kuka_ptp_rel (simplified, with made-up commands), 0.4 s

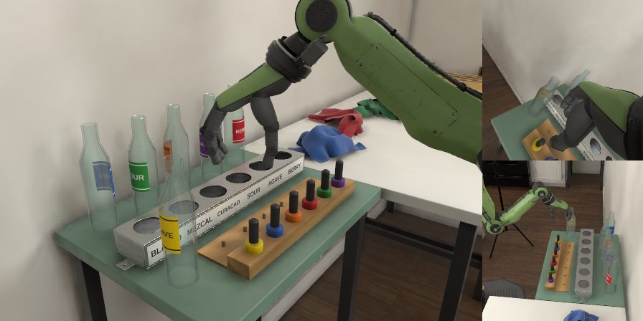R joints 8 -3 120 -91 -2, 492 -137 1012, 0 3 -100, 100 3 0, 60, tips 15 9 124, 21 84 126, 4 84 125, -12 83 122. Torso joints 844. Base. Camera 330 396 1237, 27 -88 -38, -96 -29 -1

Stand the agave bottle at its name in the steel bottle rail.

PTP_REL {A1 11.81, A2 -4.28, A3 -7.65, A4 -4.15, A5 1.18}
GRIP(45.6)
SET_thumb({thumb_x 0.5, thumb_y 7.1, thumb_z -0.5})
SET_index({index_x 0.0, index_y -4.7, index_z -0.6})
SET_middle({middle_x 0.0, middle_y -3.1, middle_z -0.5})
